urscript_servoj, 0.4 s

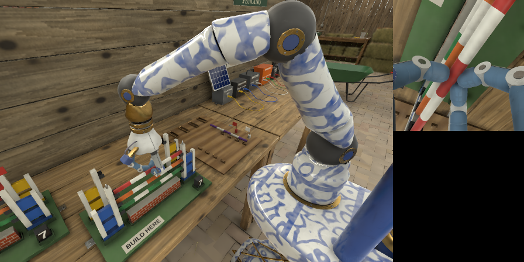R joints -58 32 -23 89 13 62 32, 431 335 1006, 0 -1 -100, 100 0 0, 6, tips 0 -19 133, 6 4 133, -7 4 132. Torso joints 554. Base. Camera 37 543 1407, 59 -61 -53, -72 -69 0
servoj([-1.0179, 0.5660, -0.3990, 1.5486, 0.2314, 1.0855, 0.5615])
rq_move(243)
set_thumb([0.000, -0.019, 0.133])
set_index([0.006, 0.004, 0.133])
set_middle([-0.007, 0.004, 0.132])
set_torso([0.554])
set_base([0.000, 0.000, 0.0000])

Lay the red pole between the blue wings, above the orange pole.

servoj([-1.0181, 0.5666, -0.3988, 1.5505, 0.2310, 1.0830, 0.5618])
rq_move(201)
set_thumb([0.000, -0.023, 0.133])
set_index([0.021, 0.012, 0.132])
set_middle([-0.021, 0.012, 0.132])
